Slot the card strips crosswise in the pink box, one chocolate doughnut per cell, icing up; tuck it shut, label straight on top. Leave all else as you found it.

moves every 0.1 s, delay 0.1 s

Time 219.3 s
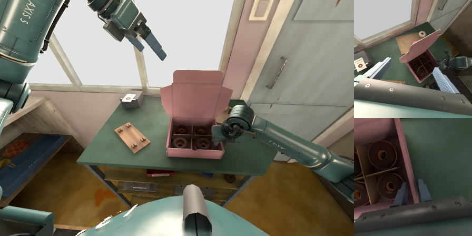C541 R550608334502596528600500493028e610573278 L483521351547577544566502425110e405529307 E506541

R500482500 L504504504499504504460
R500468500 L506508508498507508460
R500460500500500500496e501477512 L506513512497510511460
R501460502500498499500e503470513 L505517514496512512460
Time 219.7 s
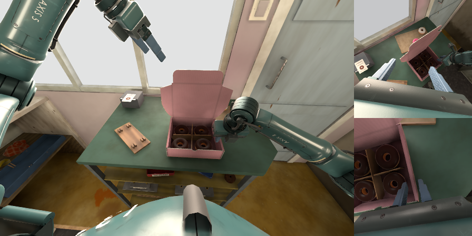C541 R550597334502596529600500493027e610568281 L485524355543582537558507419079e410528310 E506541

R503466505500495498500e505468510 L504520515496513512460
R505472509500490498500e503475507 L502522516496514513460
R506476512500486497500e502480505 L501523515495514513463
R506477514500482496500 L500524515495513512500
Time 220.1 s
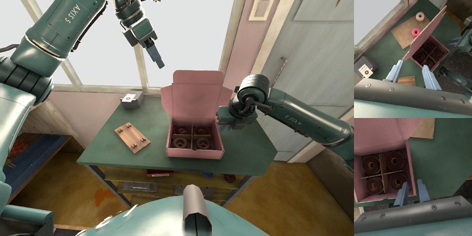C541 R551584337501596529600497506024e611557285 L486533361533591524540510409043e417527313 E506541

R505476515500481496500 L500525515495513512500e519495506
R505476515500481496500 L499525514495514512500e519492505
R505477515500481495500e499480505 L500523513495514512500e519492503
R505477516500481495500e499475505 L501523512495513512500e523492504
